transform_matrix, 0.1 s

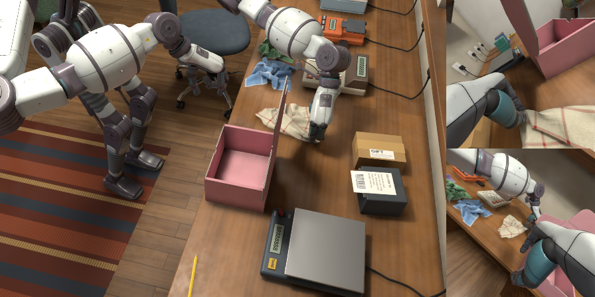R 563 -175 930, 0 -1 -100, 92 38 0, 31, tips 21 22 153, 22 93 155, 9 55 93. L 892 -91 788, 0 -1 -100, -28 96 -1, 0, tips 21 -47 153, 25 -66 155, 9 -56 79. Base. Camera 1005 -1024 1743, -28 60 -75, 91 42 0
right matrix: -0.381 0.925 0.002 0.563 0.925 0.381 -0.007 -0.175 -0.008 -0.001 -1.000 0.930; gripper: 0.031; thumb: 0.021 0.022 0.153; index: 0.022 0.093 0.155; middle: 0.009 0.055 0.093
left matrix: -0.960 -0.281 -0.001 0.892 -0.281 0.960 -0.005 -0.091 0.002 -0.005 -1.000 0.788; gripper: 0.000; thumb: 0.021 -0.047 0.153; index: 0.025 -0.066 0.155; middle: 0.009 -0.056 0.079
base: 0.000 0.000 0.000

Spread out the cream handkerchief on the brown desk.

right matrix: -0.397 0.918 0.002 0.567 0.918 0.397 -0.007 -0.170 -0.008 -0.001 -1.000 0.928; gripper: 0.027; thumb: 0.021 0.025 0.153; index: 0.022 0.090 0.155
left matrix: -0.961 -0.277 -0.001 0.892 -0.277 0.961 -0.005 -0.091 0.002 -0.005 -1.000 0.789; thumb: 0.022 -0.060 0.149; index: 0.027 -0.052 0.151
